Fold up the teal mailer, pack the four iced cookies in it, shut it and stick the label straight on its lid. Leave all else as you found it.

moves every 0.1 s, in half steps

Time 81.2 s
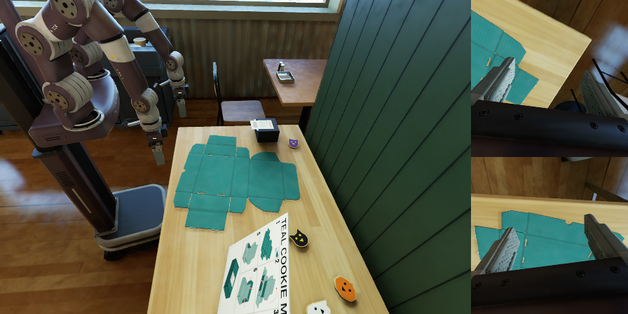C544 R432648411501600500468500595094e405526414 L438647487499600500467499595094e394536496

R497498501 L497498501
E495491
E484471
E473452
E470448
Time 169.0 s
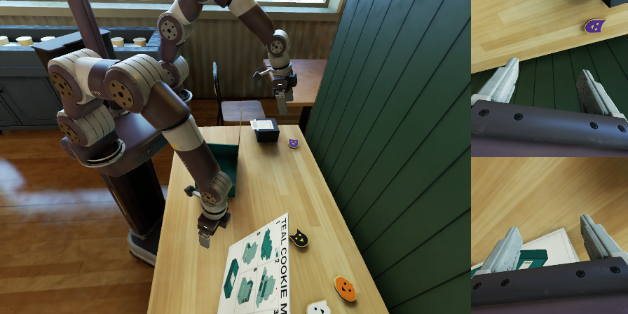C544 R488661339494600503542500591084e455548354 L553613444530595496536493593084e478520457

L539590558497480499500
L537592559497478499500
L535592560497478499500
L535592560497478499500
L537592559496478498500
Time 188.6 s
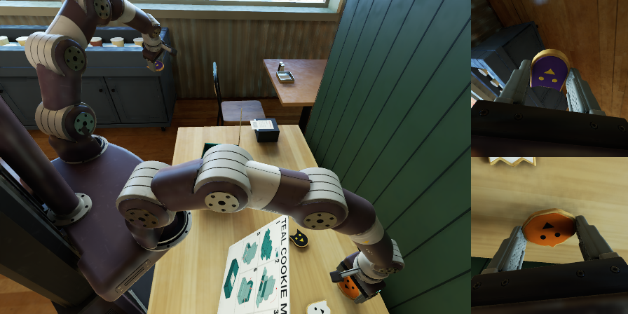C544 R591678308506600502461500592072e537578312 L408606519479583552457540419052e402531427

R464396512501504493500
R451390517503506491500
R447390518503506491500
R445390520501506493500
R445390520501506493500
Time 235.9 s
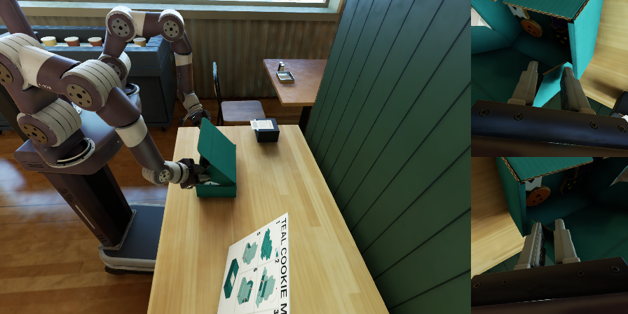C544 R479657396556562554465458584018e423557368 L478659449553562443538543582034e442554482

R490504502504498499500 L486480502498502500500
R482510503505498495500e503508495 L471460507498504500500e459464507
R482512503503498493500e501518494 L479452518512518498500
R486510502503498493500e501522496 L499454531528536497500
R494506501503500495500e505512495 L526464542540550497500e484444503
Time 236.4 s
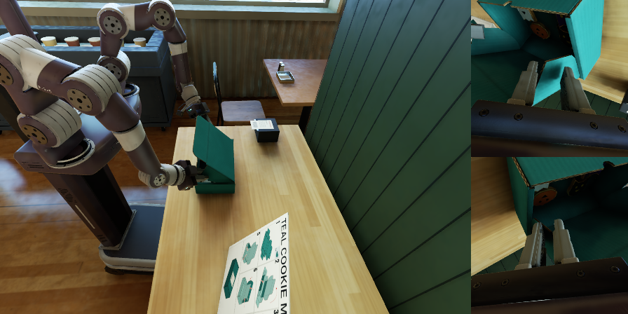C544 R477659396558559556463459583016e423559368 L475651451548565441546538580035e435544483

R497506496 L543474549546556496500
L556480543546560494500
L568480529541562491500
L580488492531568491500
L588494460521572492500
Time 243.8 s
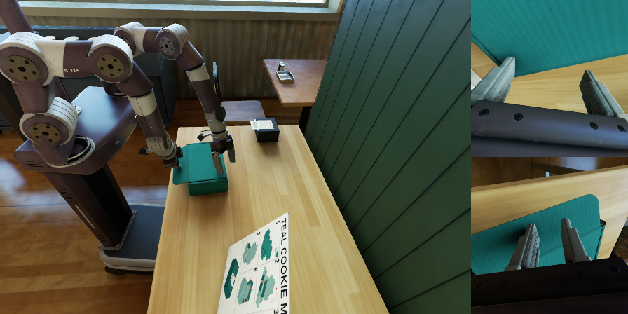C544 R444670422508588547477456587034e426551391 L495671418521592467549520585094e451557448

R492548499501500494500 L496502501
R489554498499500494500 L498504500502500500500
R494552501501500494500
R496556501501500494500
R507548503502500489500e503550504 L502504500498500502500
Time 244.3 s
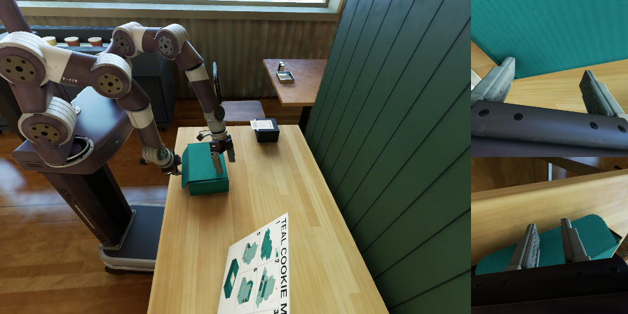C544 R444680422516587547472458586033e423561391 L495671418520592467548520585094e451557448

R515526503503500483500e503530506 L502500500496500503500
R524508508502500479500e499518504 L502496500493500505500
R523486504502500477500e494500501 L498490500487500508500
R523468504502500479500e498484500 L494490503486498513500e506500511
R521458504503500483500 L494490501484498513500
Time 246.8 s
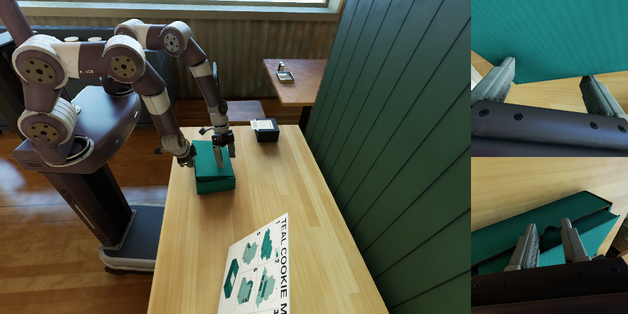C544 R459668424513588546474458587034e434551392 L495670425517591461546527584094e452557455

R488490502503498491500 L494504503506502497500
R475482498503500491500 L492506503507502495500
R463474496501500494500 L492506501507502495500
R450468495 L494506501511502494500
R444468496 L496508501513502492500
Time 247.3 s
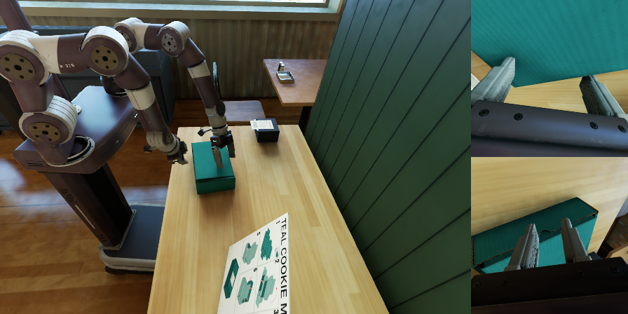C544 R450662423517586547472458586035e425546390 L495671426521592467548520585094e451556453

R446466495501500504500 L496508501512502490500
R457468495499500508500 L496508501513500492500
R475480496
L496510501506502499500
L498502500
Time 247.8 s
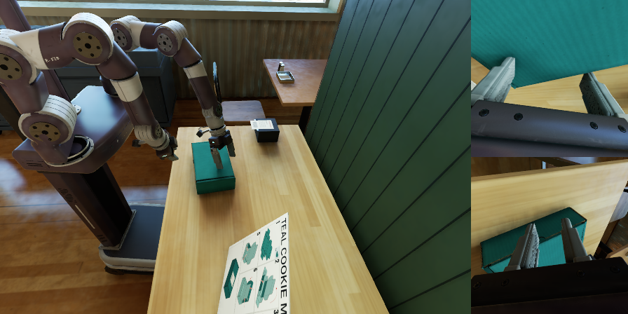C544 R443657422514587547473458587035e419539389 L495670426525593471549513586094e449556451

L500486502
L505462503504500497500
L509446503
L504462501
L500486502
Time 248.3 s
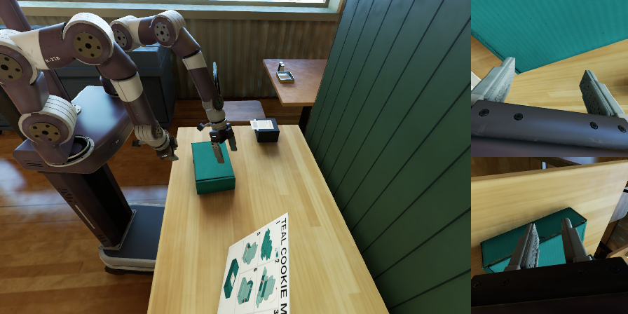C544 R443657422514587547473457586035e419539389 L496662426526593473549511586094e448549451

R498500500
hold
L501498506502502498460
L514494542506516491460
L528490580513530481460
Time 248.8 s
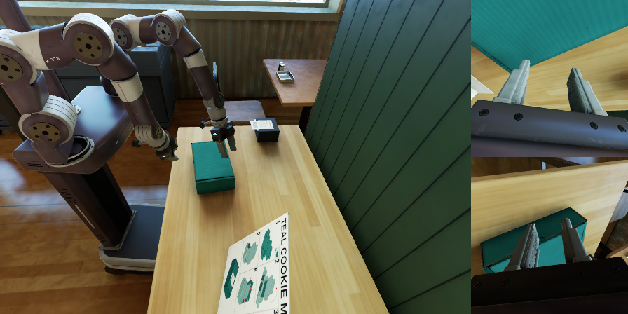C544 R443657422514587547473457586035e419539390 L498662430527593474554508584055e448548454

L537488607516540475487
L541488617518544473500
L541488619519544472500
L541488619521544470500e492516570
L541488619519544470500
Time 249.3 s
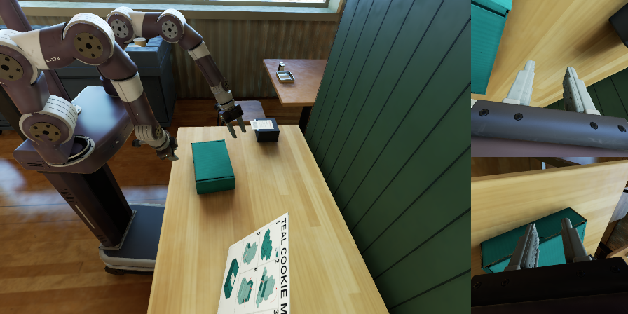C544 R443657422514587547473457586035e419540389 L510659463540588475582477552042e445552472

L541486619519544470500
L541486617521544472500
L540486613519544472500
L536488603518540475500
L529490584514532477500
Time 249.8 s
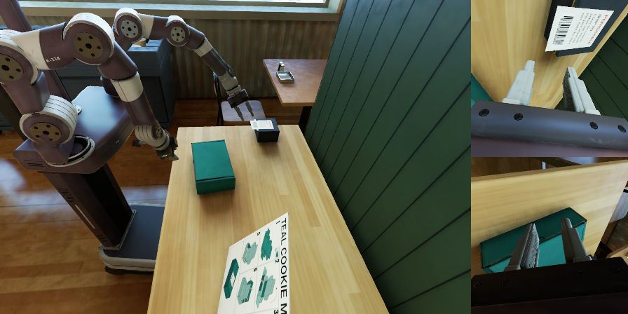C544 R443657422514587547473457586035e419540389 L520656492550581470586451512042e444560491

L517492548510518486500
L505494515
hold
hold
hold
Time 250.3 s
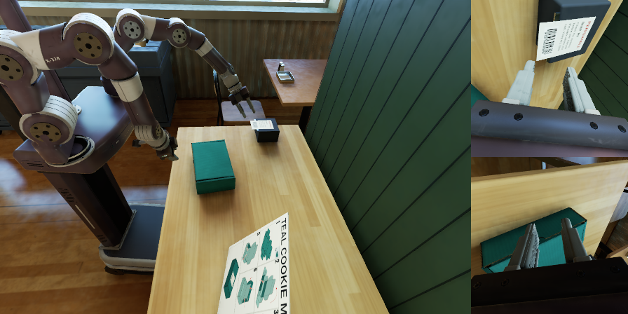C544 R443657422514587547473457586035e419540389 L522655496552580470585447506042e444563494

hold
L504524497
L509548494e510552500
L515554493e512560498
L520544497
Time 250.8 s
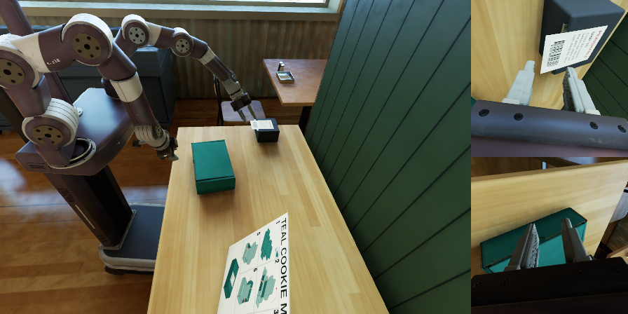C544 R443657422514587547473458587035e418540389 L524665495552580470585448506042e445571494

L520534499
L520530500
L520518500
L520504500
L512492500
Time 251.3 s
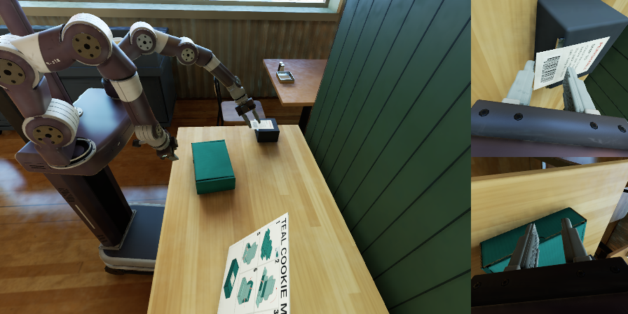C544 R443657422514587547473457587035e418540389 L530671496552580470585448506042e450580495

L506484499
L504480499
L504482499
L504484499
L504484499
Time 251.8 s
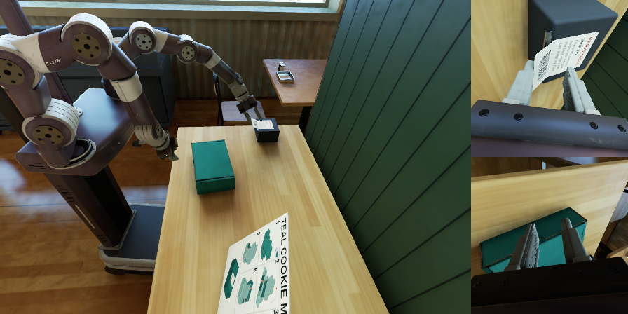C544 R443657422514587547473457586035e418540389 L531667496552580470585447506042e450578494

hold
L500494498
hold
hold
R498498498500500500465 L498498498500500500460
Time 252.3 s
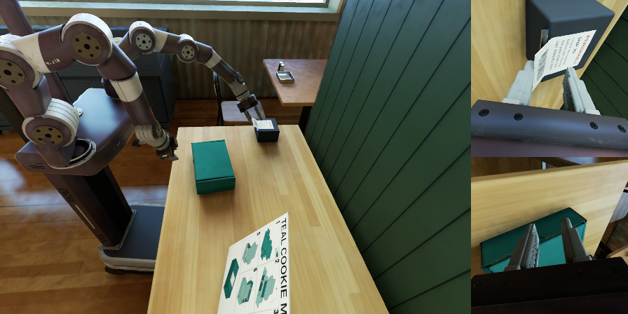C544 R443657422514587547473457587035e418540389 L532666496552580470585447506042e450577494

L498498498500500500460
L502498500500500498472
hold
R506502499500498500500
R537512493499486496500
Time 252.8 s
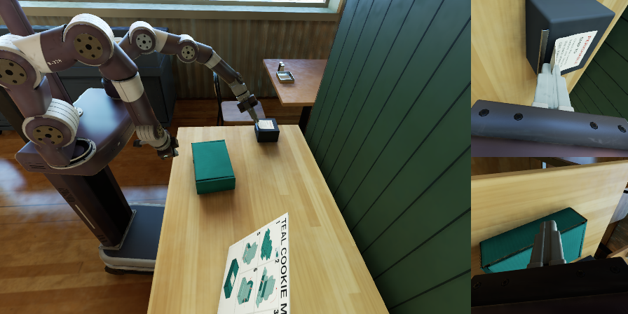C544 R444657422513587547472458586000e419540389 L532666496552580469585447506000e450577494

R575520487497474494500 L498494498
R601520484497466492500 L500484498
R613514482495462493500 L500468498
R617504482494462491500 L497442496
R617498482496462490500 L495422495
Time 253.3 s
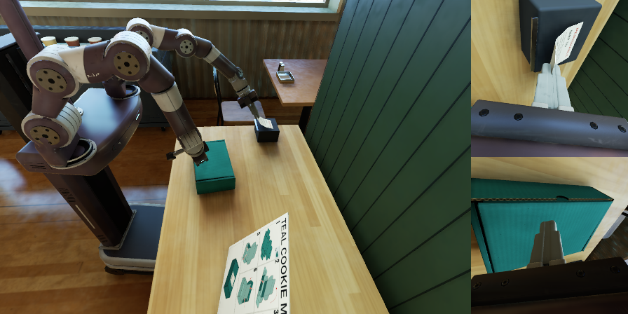C544 R472661418503589546443464573000e439547387 L532657496552580470584447507000e449572494

R617494482496462490500 L484414478500500502500
R615494482494462491500 L472420458501498506500
R605496484494466491500 L458438432503498508500
R587496485497474492500 L446458412504496510500
R551496489499486494500 L438468403504496511500
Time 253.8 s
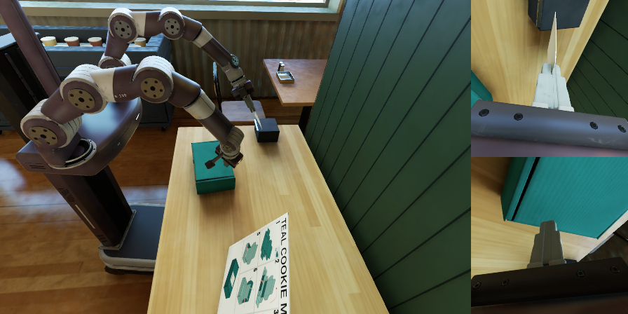C544 R499660414495590542421470554000e452559384 L523641481549583474587451508000e441553485

L438470401502496512500
L436470402502496512500
R498498502500500498500 L436470404504496511500
L438470403504496511500
L438472401502496512500
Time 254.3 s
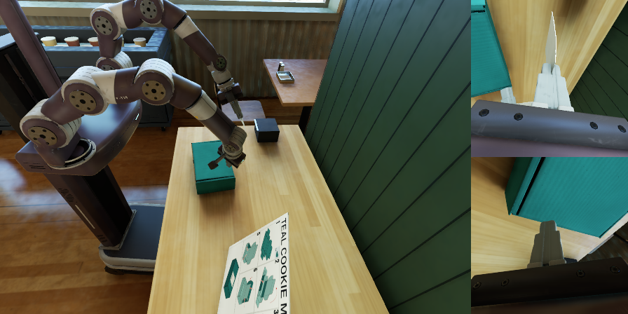C544 R500660414495591542420471553000e452561384 L509634458543588478590459510000e431538470

L434480404502496510500
L429494407503496504500
L424512414501496496500
L424526428498496490500
L443530455498498486500
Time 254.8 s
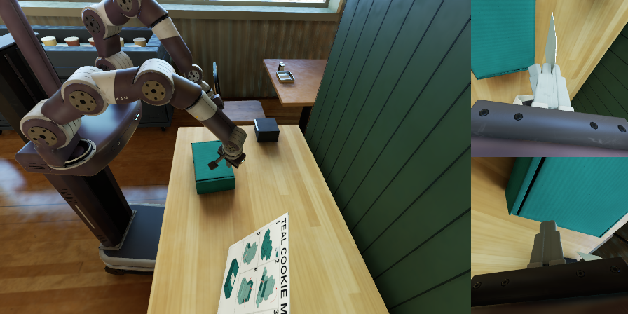C544 R500660414496591542421471553000e452561384 L489636434545587482589457514000e422531459

L468526477496498487500
L481522487496498489500
R498498500 L486522488496500489500
L484526493498498486500
L484528493498498486500e487530496
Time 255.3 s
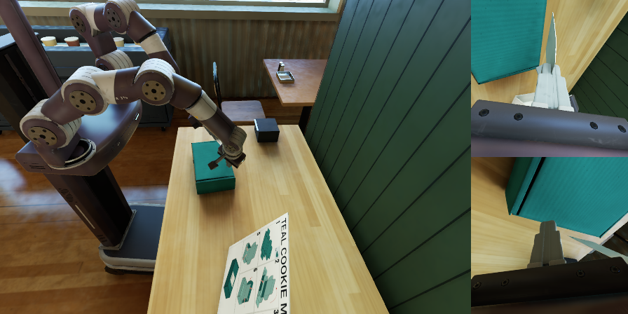C544 R500660414496591542421471553000e452561384 L485643431556580481583446517000e411543460

L482540491496500489500e514522487
Re500500500 L482552489495502493500e531524482
Re498502500 L470554491e531520478
L460544491498500498500
L456542493
